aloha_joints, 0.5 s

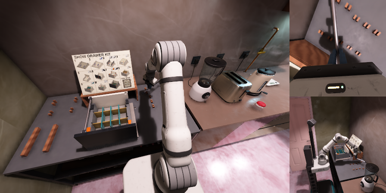R joints 4 37 94 -2 38 50, 677 -54 141, 20 -4 -98, -78 -61 -13, 10. Torso joints 566. Base. Camera 3 133 739, 68 -15 -71, -21 -98 0
[0.077, 0.642, 1.642, -0.042, 0.658, 0.875, 0.09, 0.566, 0.000, 0.000, 0.000]

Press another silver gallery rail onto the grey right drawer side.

[-0.036, 0.343, 2.010, 0.050, 0.604, 0.562, 0.00, 0.566, 0.000, 0.000, 0.000]
